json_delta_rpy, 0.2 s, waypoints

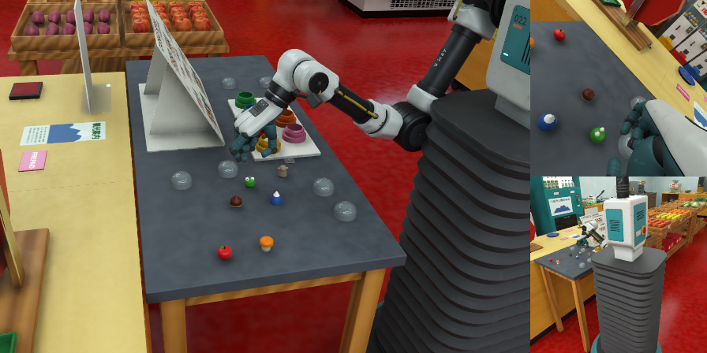R 524 -212 871, 0 -1 -100, 99 14 -1, 20, tips 17 22 106, 17 71 108, 6 43 74, -10 40 66, -21 39 59. Base. Camera 865 702 1463, -32 -78 -55, -94 34 5

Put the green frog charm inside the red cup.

{"arm": {"position": {"x": 12.4, "y": 16.4, "z": -2.8}, "rotation": {"roll": 0.5, "pitch": -0.2, "yaw": 9.5}, "thumb": {"thumb_x": -0.1, "thumb_y": -0.2, "thumb_z": 0.0}, "index": {"index_x": 0.0, "index_y": 0.4, "index_z": -0.7}, "middle": {"middle_x": 0.0, "middle_y": 0.0, "middle_z": 0.1}, "ring": {"ring_x": -0.1, "ring_y": -0.1, "ring_z": -0.3}, "little": {"little_x": -0.5, "little_y": -0.1, "little_z": -0.5}}, "base": {"forward": 0.1, "left": 0.0, "turn_left": 0.0}}
